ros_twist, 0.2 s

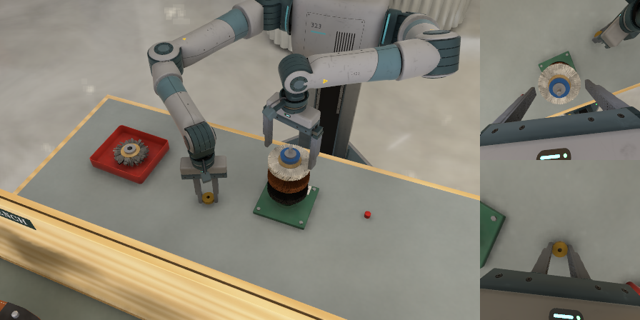R 702 -240 13, 0 0 -100, 36 -93 0, 36. L 635 -12 221, 0 0 -100, -32 -95 0, 128. Base. Camera 1433 152 1082, -63 -24 -74, -33 94 -3

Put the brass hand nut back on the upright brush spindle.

right_twist: {linear: {x: -0.001, y: -0.004, z: -0.002}, angular: {x: 0.01, y: -0.02, z: 0.00}}
right_gripper: {position: 0.026}
left_twist: {linear: {x: -0.008, y: 0.090, z: 0.158}, angular: {x: 0.00, y: 0.00, z: 0.00}}
left_gripper: {position: 0.128}
cmd_vel: {linear: {x: 0.000, y: 0.000}, angular: {z: 0.00}}
